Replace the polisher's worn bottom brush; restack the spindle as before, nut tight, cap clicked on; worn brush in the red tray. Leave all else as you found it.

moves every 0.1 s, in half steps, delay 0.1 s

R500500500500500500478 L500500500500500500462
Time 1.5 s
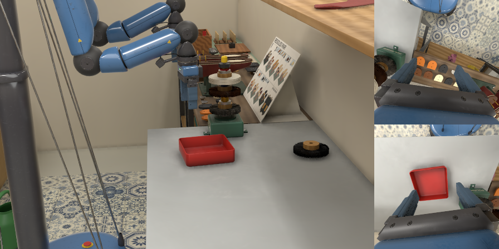C517 R499618686500600500476500597094e421577681 L489606787500600500476500597094e413573785

R507494497500502498500 L504494493501502496500
R517486495502504492500 L510488482500508490500
R533472488503506484500 L516478460500516488500
R549458481502510478500 L524466441500522488500
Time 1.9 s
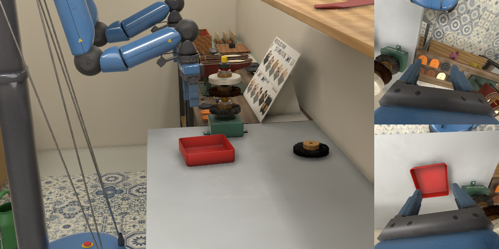C517 R503614684506600501479500598072e422577680 L491603782506600500483501598058e412573784

R560450477503514474500 L528458428500526488500
R566448474505514473500 L532456423498528487500
R566446476505514473500 L532458423498530487500
R562446477503514472500 L532456423501530486500
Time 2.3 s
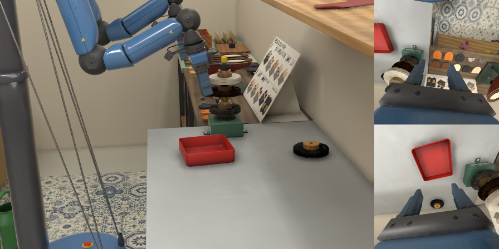C517 R517603679526596502490500599072e427576679 L497594766515599497504502600056e417571778

R553456482503512476500 L529456424499528484500
R535470487501508484500 L529458426499528484500
R518482493502504492500 L522466439500524488500
R507492497501502496500 L516476458500516492500
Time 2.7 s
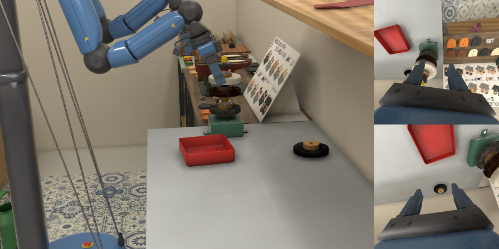C517 R526596676539592501496500600072e430575678 L503585750525596493525500597056e421568772

L508486479499508496500
L504494493
hold
hold
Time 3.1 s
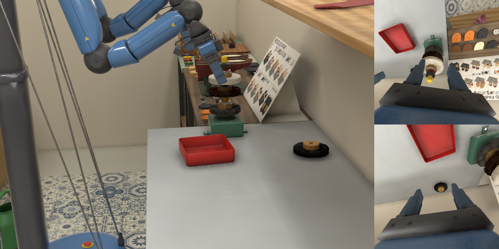C517 R526596675539592501497500600072e430575678 L505583747527596492529500596056e422567771

hold
hold
B501498501
B504490505
B508476511
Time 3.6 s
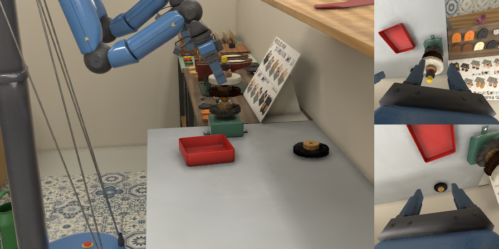C517 R526595676539592501496500600072e431575677 L505583747527596492528500596056e423567770

B512466516
B512466516
B508477511
hold
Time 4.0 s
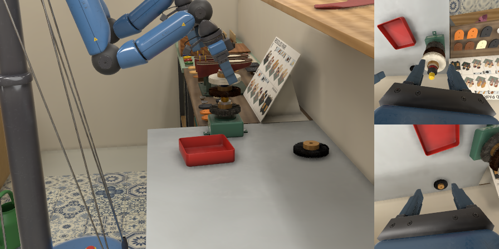C517 R537596670539592503492500600072e441575668 L512584740527596494524500597056e429567761

hold
hold
hold
hold
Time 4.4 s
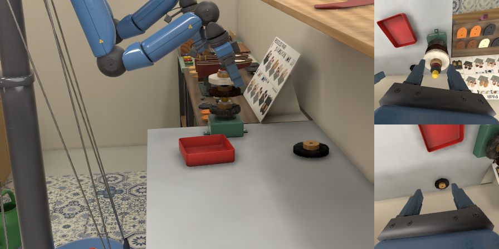C517 R536595671539592503492500600072e441575669 L511583742527596493523500597056e429567761

R509508487
hold
hold
hold
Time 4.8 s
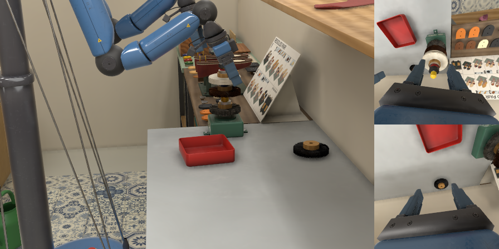C517 R537596669539592503492500600072e441575668 L513584739527596494524500597056e429567761

hold
L503500505499500504500
L519504498502500509500
L536508493505500517500
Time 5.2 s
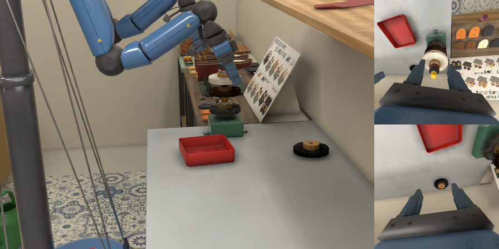C517 R536595671539592503492500600072e441575668 L513584741525597493523500597056e432565760

L549510491506498524500
L553510492505498525500
L548508495505500525500
L535504499504500519500
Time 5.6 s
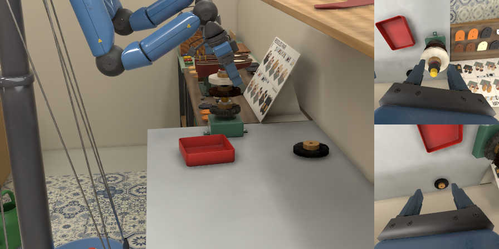C517 R537596670539592503492500600072e441575668 L523586739507600498523500597056e448553757

L520502502504498511500
hold
L500500498500500500500
hold
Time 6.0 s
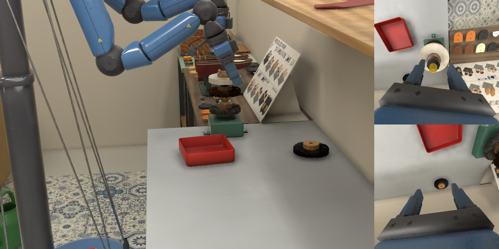C517 R537596671539592503492500600072e441575668 L527587739500600500522500598056e452548756

hold
hold
hold
hold
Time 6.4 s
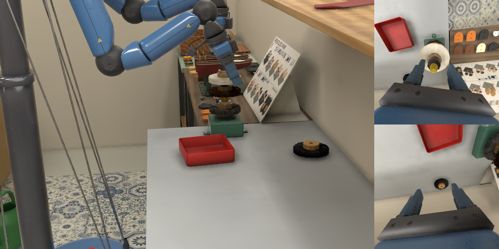C517 R537596670539592503492500600072e441575668 L527587738500600500522500598056e452548756

L507504497500500500484
L514510493
L516516489
L518522489
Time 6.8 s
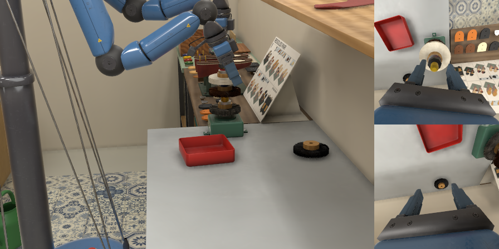C517 R537596670539592503492500600072e441575668 L530589737500600500522500598040e454546755

L512522492
L502518498
L500510500
hold
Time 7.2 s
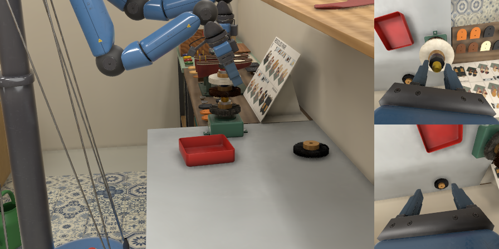C517 R537596670539592503492500600072e441575668 L532593736500600500522500598040e455545755

hold
L498498500500500500460
hold
L500500500
hold
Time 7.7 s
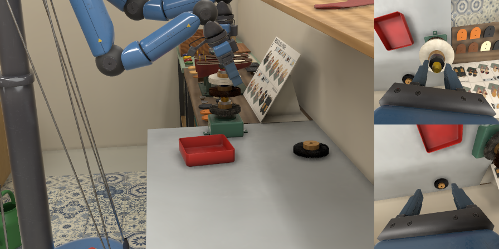C517 R537596670539592503492500600072e441575668 L531593736500600500522500598040e455545755

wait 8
L498498498
hold
hold
L498490498
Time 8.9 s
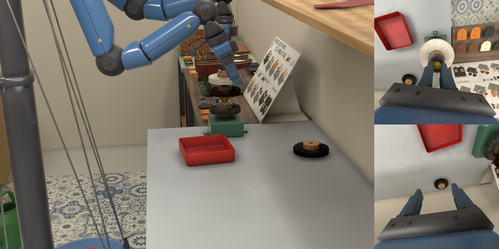C517 R537596670539592503492500600072e441575668 L532593736500600500522500598020e455545755

L498484498
L498474498
L498464498
L498470500
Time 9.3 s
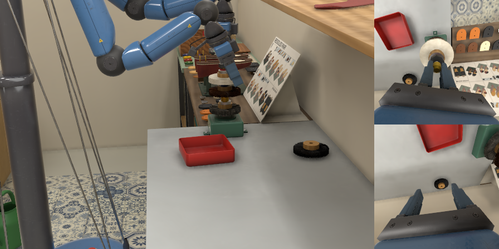C517 R537596670539592503492500600072e441575668 L532589736500600500522500598020e455544755

L498482500
L502490500
hold
hold
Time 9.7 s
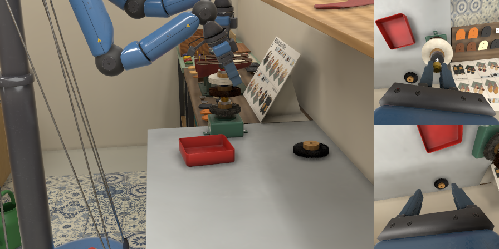C517 R537596670539592503492500600072e441575668 L532586736500600500522500597020e456543754

hold
L482500500
L463504501500502500500
L441516501500502498500
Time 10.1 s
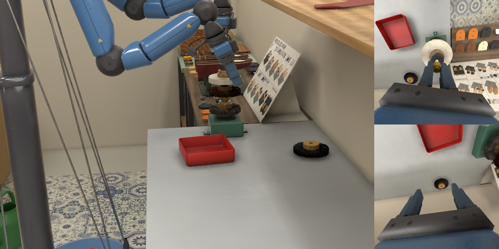C517 R537596670539592503492500600072e441575668 L528587736500600500523500597020e453547755

L424530501498502498500
L418550502500502500500
L422564503501504504500
L433574501
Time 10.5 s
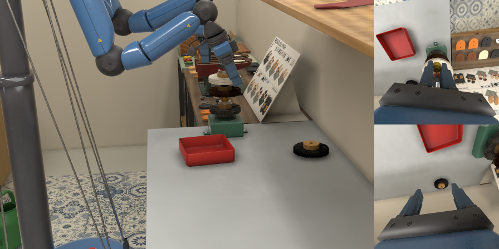C517 R537596670539592503492500600072e441575668 L511597737500600500525500597020e437561757

L445582499500502500500
L457590500500504500500
L467594502
L473596501500502500500
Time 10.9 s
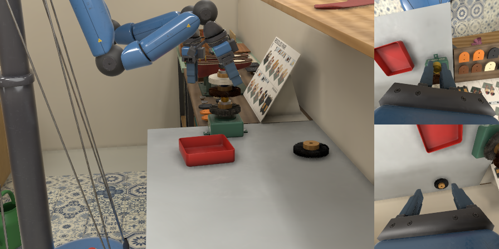C517 R537596670539592503492500600072e441575668 L501617737500600500527500596020e425569760

L478596500500504500500
L480596500
L480598500498502500500
L484598499498502498500
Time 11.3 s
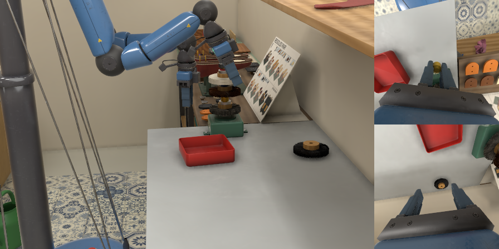C517 R537596670539592503492500600072e441575668 L496639737499600500529500596020e421571761

L490594500500502498500
L496578501
L500560500
L502538500
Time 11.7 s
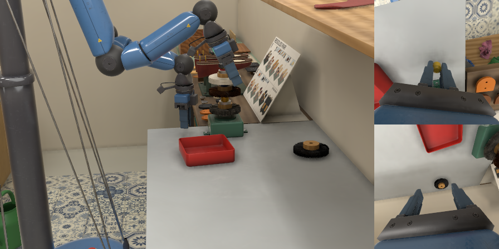C517 R537596670539592503492500600072e441575668 L495657737500600500530500595020e424569759

L500522500
L500510500
hold
hold
